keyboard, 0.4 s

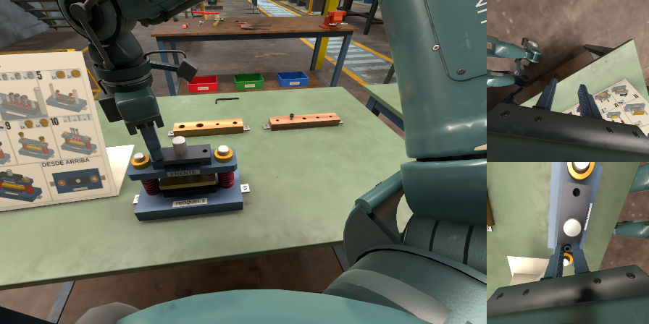R -160 239 291, 0 100 0, 48 0 -88, 18. L -496 142 31, 0 100 -1, -79 0 61, 40. Base. Head -32 43. Camera 381, 0 68 73, 100 0 0

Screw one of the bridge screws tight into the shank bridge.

R> q43 x18
